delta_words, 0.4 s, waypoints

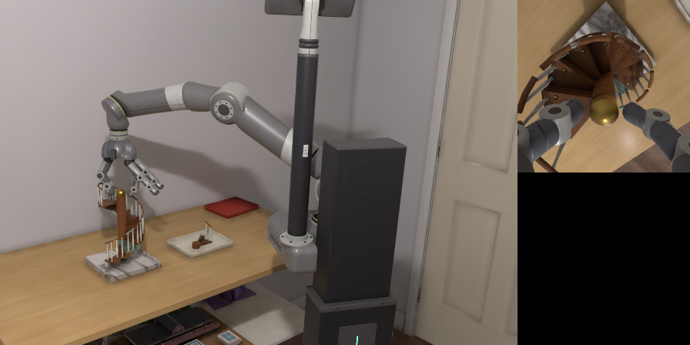R -434 600 1751, 0 100 0, 100 0 -8, 39, tips 0 -32 176, 30 125 157, 0 30 178, -30 125 157. Base. Camera 873, 1 29 96, 100 -4 0

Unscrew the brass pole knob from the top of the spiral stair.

R down 1 tipaway 0 close 9t500504500i500500500m500495500r500500500
